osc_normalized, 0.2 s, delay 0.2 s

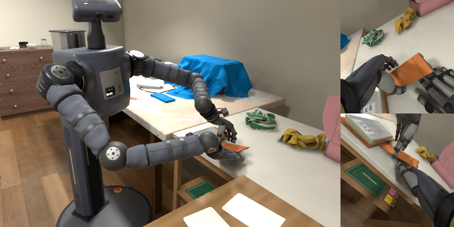R 593 73 734, 3 11 -99, 28 95 11, 29, tips 55 103 75, 26 141 100, 4 154 101, -17 145 97, -40 123 85. L 572 215 784, 20 -10 -97, -45 -89 0, 69, tips 15 -7 125, 21 -90 125, 4 -94 124, -13 -91 122, -28 -92 107. Base. Camera 795 -741 1310, -44 82 -38, 88 48 2

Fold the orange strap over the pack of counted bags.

[0.000, 0.000, 0.000, 0.000, 0.000, 0.000, 0.40, 0.000, 0.000, 0.000, 0.000, 0.000, 0.000, 0.001, -0.008, 0.002, 0.000, 0.000, 0.000, 0.000, 0.000, 0.000, 0.000, 0.000, 0.000, 0.000, 0.000, 0.000, -1.00, -0.001, 0.006, -0.007, 0.000, 0.000, 0.000, 0.000, -0.015, -0.009, 0.000, -0.012, 0.000, -0.006, -0.016, -0.009, 0.000, 0.000, 0.000]
